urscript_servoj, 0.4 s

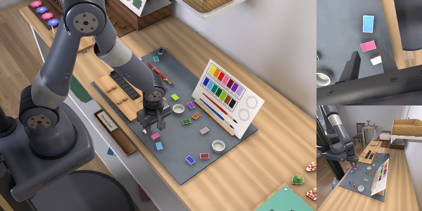R joints 26 36 111 0 32 66, 373 -149 57, 1 0 -100, -100 3 -1, 38. Torso joints 512. Base. Camera -35 -754 1056, 37 53 -76, 81 -59 -1
servoj([0.4459, 0.6254, 1.9445, 0.0053, 0.5665, 1.1498])
rq_move(167)
set_torso([0.512])
set_base([0.000, 0.000, 0.0000])

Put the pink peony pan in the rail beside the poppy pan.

servoj([0.4442, 0.6680, 1.9397, 0.0045, 0.5292, 1.1434])
set_base([0.000, 0.000, 0.0004])
